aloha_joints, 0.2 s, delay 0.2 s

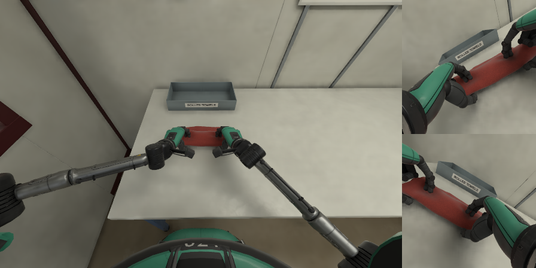R joints 8 29 -32 112 -1 -44 46, 497 -85 828, 33 24 -91, 93 8 36, 41, tips 15 19 124, 24 75 125, 6 75 125, -10 40 66, -21 39 59. L joints 46 47 -79 111 -8 -48 91, 495 65 828, 33 -25 -91, -93 9 -36, 41, tips 15 -19 124, 23 -75 125, 6 -75 125, -10 -41 66, -21 -39 59. Torso joints 290. Base. Head 0 46. Camera 113 0 1340, 64 0 -77, 0 -100 0
[0.805, 0.826, -1.383, 1.940, -0.147, -0.834, 1.593, 0.43, 0.015, -0.019, 0.124, 0.023, -0.075, 0.125, 0.006, -0.075, 0.125, -0.010, -0.041, 0.066, -0.021, -0.039, 0.059, 0.132, 0.503, -0.561, 1.952, -0.023, -0.763, 0.799, 0.43, 0.015, 0.019, 0.124, 0.024, 0.075, 0.125, 0.006, 0.075, 0.125, -0.010, 0.040, 0.066, -0.021, 0.039, 0.059, 0.290, 0.000, 0.000, 0.000, -0.001, 0.799]

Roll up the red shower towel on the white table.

[0.803, 0.822, -1.383, 1.932, -0.149, -0.831, 1.595, 0.39, 0.015, -0.021, 0.124, 0.023, -0.072, 0.125, 0.006, -0.072, 0.125, -0.010, -0.041, 0.066, -0.021, -0.039, 0.059, 0.132, 0.501, -0.562, 1.945, -0.024, -0.758, 0.799, 0.39, 0.015, 0.022, 0.124, 0.024, 0.073, 0.125, 0.006, 0.073, 0.125, -0.010, 0.040, 0.066, -0.021, 0.039, 0.059, 0.290, 0.000, 0.000, 0.000, -0.001, 0.799]
